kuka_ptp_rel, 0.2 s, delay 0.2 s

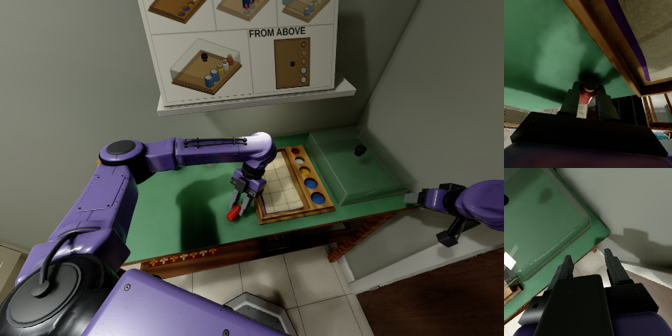R joints 154 17 -10 116 2 -4 -19, 550 -351 90, 54 0 -84, 0 -100 0, 60. L joints 80 38 89 98 -22 -139 -82, 391 163 25, -53 18 -83, -32 -95 0, 31. Torso joints 669. Base. Head 19 50. Camera 123 25 581, 61 21 -77, 33 -95 0

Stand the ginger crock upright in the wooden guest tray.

R: PTP_REL {A1 -0.11, A2 -0.01, A3 0.03, A4 -0.11, A5 0.02, A6 -0.03, A7 0.02}
L: PTP_REL {A1 1.35, A2 -0.35, A3 2.46, A4 1.06, A5 -5.07, A6 2.42, A7 1.36}
L: GRIP(20.7)
